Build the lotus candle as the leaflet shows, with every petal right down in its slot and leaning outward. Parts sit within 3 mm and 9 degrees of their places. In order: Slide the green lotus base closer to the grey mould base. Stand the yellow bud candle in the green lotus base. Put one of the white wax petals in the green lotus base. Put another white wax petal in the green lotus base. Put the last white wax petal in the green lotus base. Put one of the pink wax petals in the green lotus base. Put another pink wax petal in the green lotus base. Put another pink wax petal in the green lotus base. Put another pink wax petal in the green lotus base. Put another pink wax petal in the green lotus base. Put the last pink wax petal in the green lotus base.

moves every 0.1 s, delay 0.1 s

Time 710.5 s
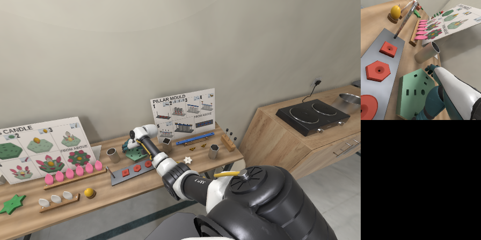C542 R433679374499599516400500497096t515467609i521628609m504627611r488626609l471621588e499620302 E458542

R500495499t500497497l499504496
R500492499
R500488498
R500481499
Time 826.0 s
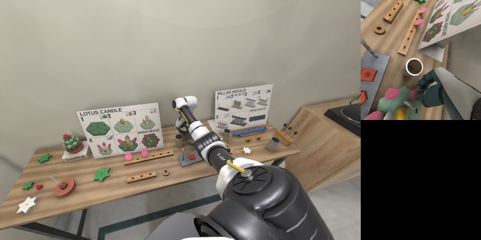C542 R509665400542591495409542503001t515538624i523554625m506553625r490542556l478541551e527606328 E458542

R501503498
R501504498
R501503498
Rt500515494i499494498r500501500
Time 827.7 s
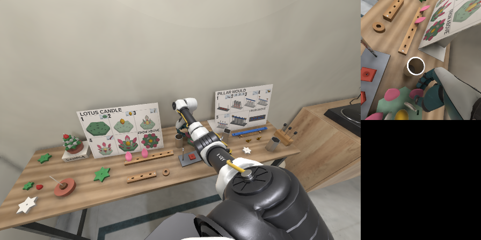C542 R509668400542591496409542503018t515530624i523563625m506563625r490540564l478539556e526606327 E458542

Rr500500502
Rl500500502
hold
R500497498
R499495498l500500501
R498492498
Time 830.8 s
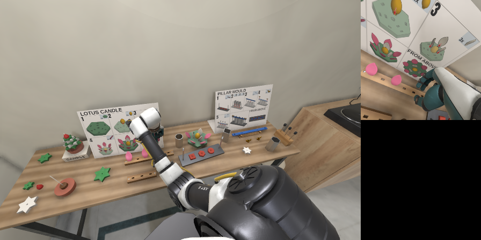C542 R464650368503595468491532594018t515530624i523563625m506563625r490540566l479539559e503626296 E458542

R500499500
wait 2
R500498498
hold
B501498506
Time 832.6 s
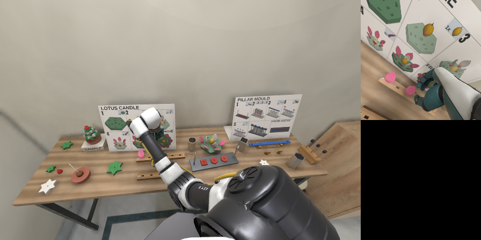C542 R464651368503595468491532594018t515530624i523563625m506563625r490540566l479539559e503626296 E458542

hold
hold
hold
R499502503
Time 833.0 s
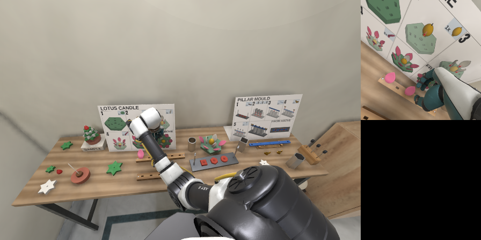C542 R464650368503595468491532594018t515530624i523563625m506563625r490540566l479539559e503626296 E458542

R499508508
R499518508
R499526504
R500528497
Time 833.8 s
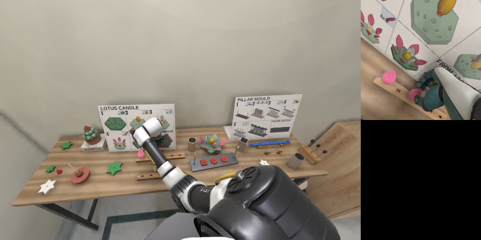C542 R464667369503595468491532594018t515530624i523563625m506563625r490540566l479539559e506628294 E458542

R500502497
R500500499
R500499499
hold
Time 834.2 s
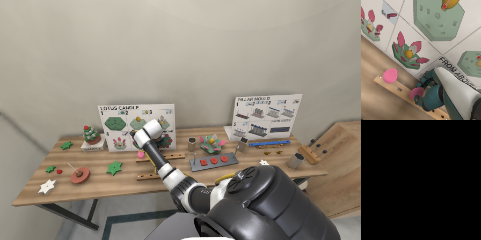C542 R464668368503595468491532594018t515530624i523563625m506563625r490540566l479539559e506628293 E458542

hold
R500499500t500504500i500496500m500496500
R499499501
R499499501t500504500i500496500m500496500
Rt500504500i500496500m500495500
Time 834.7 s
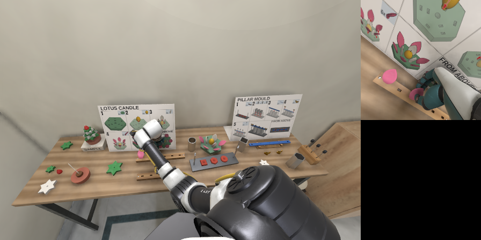C542 R464668369503595468491532594010t515534624i523560625m506559625r490540566l479539559e506628293 E458542

Rt500504500i500496500
Rt500504500i500496500m500495500
Rt500504500i500496500m500495500
Rt500499500i500495500m500501500
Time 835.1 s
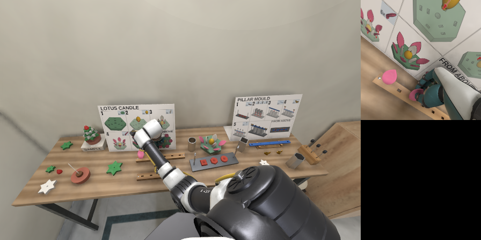C542 R464668369503595468491532594003t515537625i524555626m506555626r490540566l479539559e506628293 E458542

Rt500504499i500499500m500498499
Rt501510496i499497498m500496497r500500498l500501499
Rt502517494i499495497m499493496r500500497l501500497
Rt502517494i498493497m499492496l501501497
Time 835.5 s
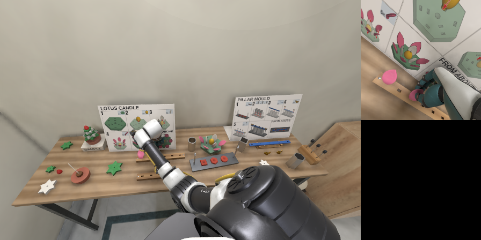C542 R464668369503595468491532594001t515538624i524555625m506555625r491540564l479539558e506628293 E458542

Rt501515495r500500497
R500498499r500500497l500500498
Rl500500498
R500496500m500493497r500500497l500500498
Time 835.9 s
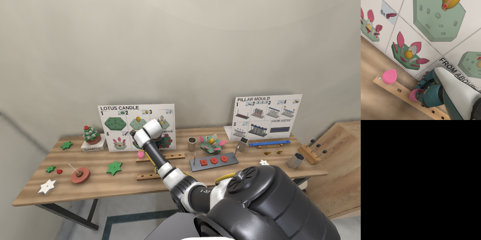C542 R464668369503595468491532594001t515538624i523555625m506554625r491540561l479540555e506628293 E458542

R500494501
R500488502r499500497l500501498
R499482503
R499470504
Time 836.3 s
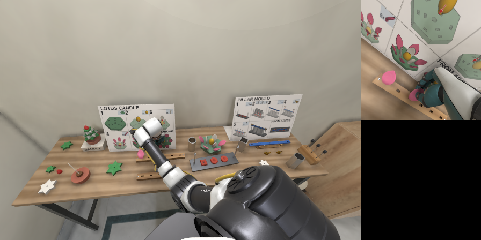C542 R464664370503595469491532594001t515539624i523555625m506555625r490540558l478541553e505627295 E458542

R502460505r500501499l500501498
R512449506500499500500
R527447505499498500500
R546458502498497500500r500501499
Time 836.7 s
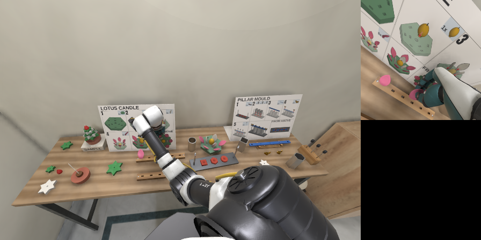C542 R469645373503595469490532594001t515539624i523555625m506555625r490541557l478542551e508624302 E458542

R560477498497496500500
R565491499497495499500
R565496503497495499500r500502499
R562498510496495499500
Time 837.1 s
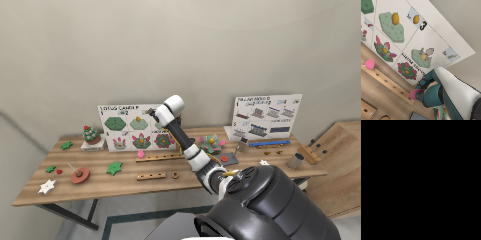C542 R495639374506594466484535592001t515539624i523555625m506555625r490542556l478542551e538622310 E458542

R561498518497495499500
R558499527497496500500
R556499534497496500500
R555499540497496500500
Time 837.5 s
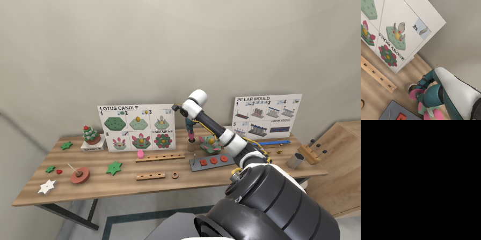C542 R520639385510592461478540589001t515539624i523555625m506555625r490543556l478542551e568603318 E458542

R551501543498496500500
R545506541499497499500
R538514535499497499500
R524518522
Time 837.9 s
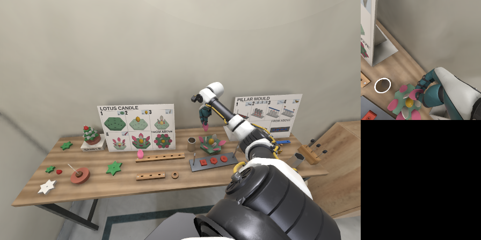C542 R540643402511590459474543586001t515539624i523555625m506555625r490543556l478542551e565598324 E458542

R511517510
R503510502501499499500
R500503499
hold
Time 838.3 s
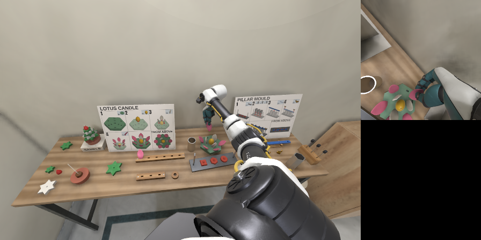C542 R543648405512590459473543586001t515539624i523555625m506555625r490543556l478542551e561599325 E458542

hold
R499506498503499501500
R499514498506499502500
R500523498505499501500
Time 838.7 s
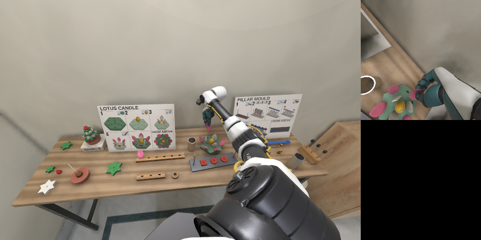C542 R543651405512592463471539588001t515539624i523555625m506555625r490543556l478542551e563600323 E458542

R500528499
R499526499501500501500
R499519499
R499511499
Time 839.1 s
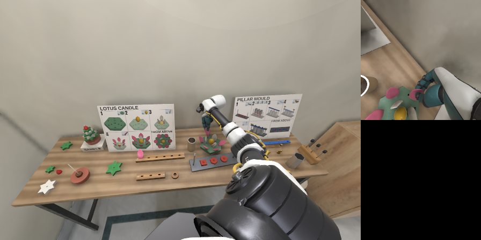C542 R543662405511593465471537588001t515539624i523555625m506555625r490543556l478542551e560604321 E458542

R499504499
R500501498
R500499498
hold
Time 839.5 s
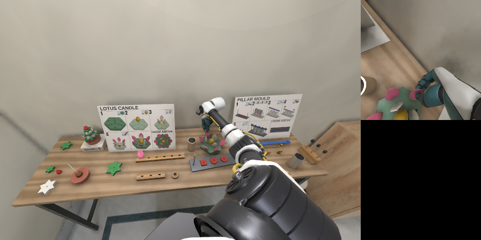C542 R543664405511593465471537588001t515539624i523555625m506555625r490543556l478542551e559605321 E458542

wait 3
R499498498499499499500
R499499498
R499502499
R500504499
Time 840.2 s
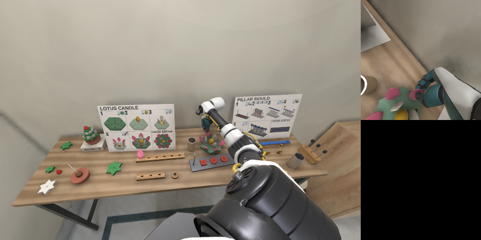C542 R543665405512593464470538588001t515539624i523555625m506555625r490543556l478542551e558605322 E458542

R500504498
R500503498
R500504498
R499503498
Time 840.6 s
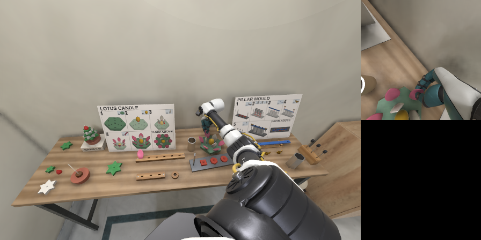C542 R543667405512593464470538588001t515539624i523555625m506555625r490543556l478542551e557606322 E458542

hold
hold
hold
R500500498t500507498i500496499m500496499
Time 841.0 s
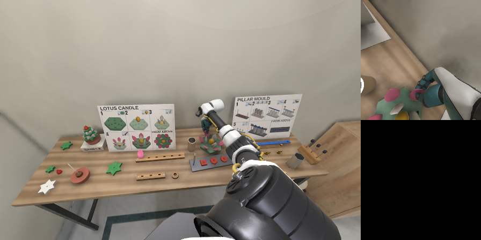C542 R543667405512593464470538588001t515539624i523555625m506555625r490543556l478542551e557606322 E458542

R500499498t499500500i500499500m500499500
Rt500498500i500502500m500502500
Rt500496500i500504500m500504500
Rt500493500i500508500m500509500r500499502l500499501
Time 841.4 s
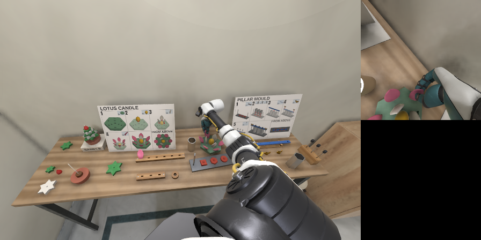C542 R543668405512593464470538588006t515536624i523557625m506557625r490543556l478542551e556606322 E458542

Rt500493500i500507500r500496503l501497503
Rt500496500m500504500r500499505l501498505
Rr500499504
Rr499501505
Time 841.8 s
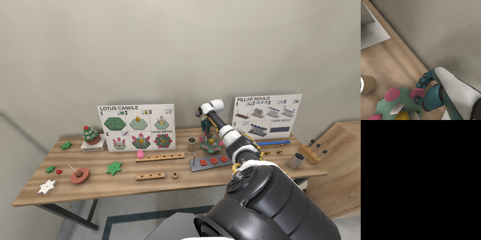C542 R543668405512593464470538588019t515530624i523563625m507563626r490541561l479539555e556606322 E458542

R500497498r500499505l500501503
hold
Rr500500502l500500502
Rr500500501l500500501
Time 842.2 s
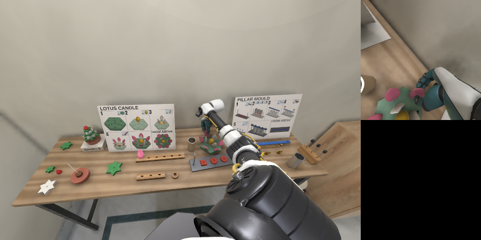C542 R543667405512593464470538588019t515530624i523564625m506563626r490540566l478540558e557606322 E458542

R499498499
R499497499501500500500l500500501
R499496499
R499492500503500501500
R498487502506500502500l501499501
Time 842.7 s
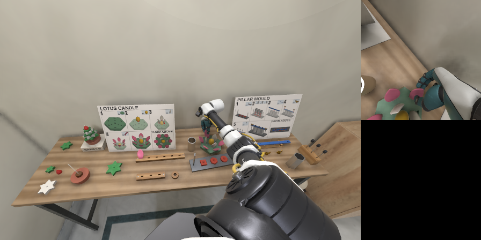C542 R543666405512593466470536588019t515530624i523564625m506563626r490540566l478540559e558606321 E458542

R498478503508500502500
R498468503508500503500
R490462494506500502500
R475462479502501499500
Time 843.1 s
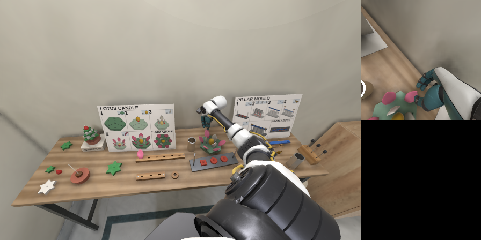C542 R541655406509597476469525592019t515530624i523564625m507563626r490540566l479539560e569601318 E458542

R462470466499501497500
R454481458498502497500
R451492455497502497500
R450497455497502496500
